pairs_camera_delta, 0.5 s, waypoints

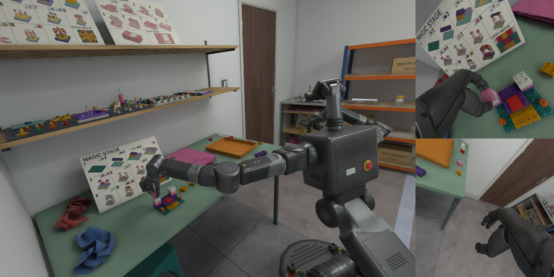R 744 -33 1399, 10 93 34, -35 -29 89, 44, tips 15 17 125, 24 76 125, 6 76 125, -10 40 66, -21 39 60. L -262 273 986, 11 93 34, 75 15 -65, 26, tips 15 -24 124, 23 -65 125, 7 -66 125, -10 -42 56, -22 -42 51. Base. Camera 648, -9 -94 -34

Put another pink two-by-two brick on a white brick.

R: position x=+0 y=+0 z=+0 rotation rx=-0.1 ry=+0.0 rz=+0.0 grip=-1 thumb thumb_x=+0 thumb_y=+0 thumb_z=+0 index index_x=+0 index_y=+0 index_z=+0 middle middle_x=+0 middle_y=+0 middle_z=+0 ring ring_x=+0 ring_y=+0 ring_z=+0 little little_x=+0 little_y=+0 little_z=+0 | L: position x=+2 y=-22 z=-1 rotation rx=-0.1 ry=+0.6 rz=+0.0 grip=+8 thumb thumb_x=+0 thumb_y=+4 thumb_z=+0 index index_x=+0 index_y=-4 index_z=+0 middle middle_x=+0 middle_y=-4 middle_z=+0 ring ring_x=+0 ring_y=+0 ring_z=+0 little little_x=+1 little_y=+0 little_z=+0 | base forward=+0 left=+0 turn_left=+0.0
